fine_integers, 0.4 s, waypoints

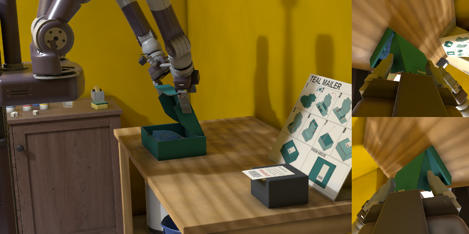R 489 -57 969, 26 47 -84, -41 -74 -54, 88. L 479 114 968, 29 -46 -84, 43 -72 55, 89. Base. Camera -13 -1885 1322, 24 95 -21, 97 -25 -4
48939,-5685,96873,-25049,6470,-1939,8818,47872,11422,96803,24855,6905,2188,8855,0,0,0

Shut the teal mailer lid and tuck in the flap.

47340,-5384,95930,-25231,5323,-1688,8788,46290,10879,95824,25082,5924,1871,8832,6,17,-1
